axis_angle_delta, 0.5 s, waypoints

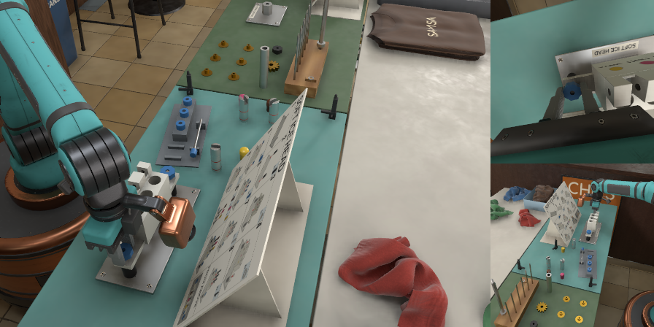R 678 -387 881, 0 0 -100, -13 99 0, 31. Camera 1051 -754 1572, -25 67 -70, 93 36 0

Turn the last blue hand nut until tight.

position: 0.0 0.0 -0.1; rotation: 0.00 0.00 -1.00 70.6; gripper: 2.4
